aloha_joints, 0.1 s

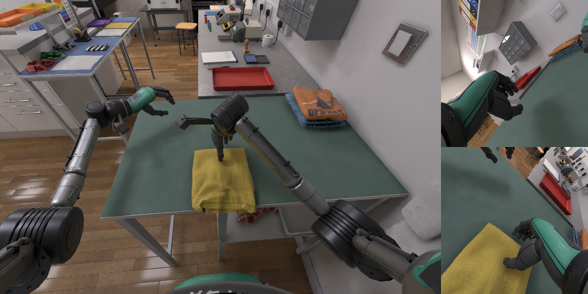R joints 34 12 -39 106 10 -99 39, 479 -37 942, -12 -2 -99, 99 3 -12, 58, tips 15 10 125, 21 83 125, 4 83 126, -12 84 121, -28 85 109. L joints 41 15 -6 59 91 -57 -77, 669 138 982, 43 -56 -71, -43 56 -71, 30, tips 15 -24 124, 21 -69 126, 4 -69 126, -13 -70 121, -28 -71 109. Torso joints 319. Base. Head -5 45. Camera 105 -7 1373, 67 -6 -74, -9 -100 0
[0.720, 0.258, -0.107, 1.030, 1.596, -0.990, -1.337, 0.31, 0.015, -0.024, 0.124, 0.021, -0.069, 0.126, 0.004, -0.069, 0.126, -0.013, -0.070, 0.121, -0.028, -0.071, 0.109, 0.587, 0.206, -0.673, 1.854, 0.176, -1.725, 0.673, 0.60, 0.015, 0.010, 0.125, 0.021, 0.083, 0.125, 0.004, 0.083, 0.126, -0.012, 0.084, 0.121, -0.028, 0.085, 0.109, 0.319, 0.000, 0.000, 0.000, -0.086, 0.784]

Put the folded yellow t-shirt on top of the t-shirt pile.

[0.720, 0.258, -0.106, 1.027, 1.597, -0.990, -1.340, 0.31, 0.015, -0.024, 0.125, 0.021, -0.069, 0.126, 0.004, -0.069, 0.126, -0.013, -0.070, 0.121, -0.028, -0.072, 0.109, 0.593, 0.237, -0.710, 1.831, 0.202, -1.689, 0.716, 0.60, 0.015, 0.010, 0.125, 0.021, 0.083, 0.125, 0.004, 0.083, 0.126, -0.012, 0.084, 0.121, -0.028, 0.086, 0.109, 0.319, 0.000, 0.000, 0.000, -0.087, 0.784]
